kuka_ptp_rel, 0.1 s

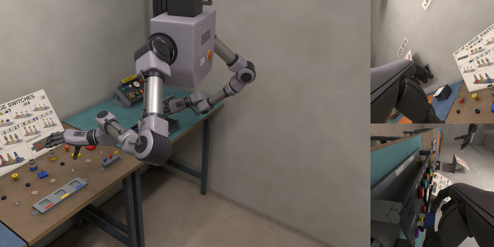R joints -53 19 101 -30 29 -27, 228 -300 88, 82 -18 -54, 32 94 16, 14, tips 15 26 109, 22 65 109, 5 45 63, -12 43 56, -28 40 51. L joints -38 49 136 141 53 -96, 378 374 228, 60 22 -77, -72 -26 -64, 96, tips 15 12 123, 26 -105 124, 5 -106 125, -16 -106 122, -40 -102 103. Torso joints 605. Base. Camera -461 1251 981, 30 -82 -49, -94 -35 1

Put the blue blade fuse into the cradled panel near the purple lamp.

R: PTP_REL {A1 0.17, A2 0.09, A3 -0.44, A4 0.95, A5 0.78, A6 -1.08}
R: GRIP(0.0)
L: PTP_REL {A1 0.10, A2 -0.51, A3 -0.01, A4 0.00, A5 -0.23, A6 -0.41}
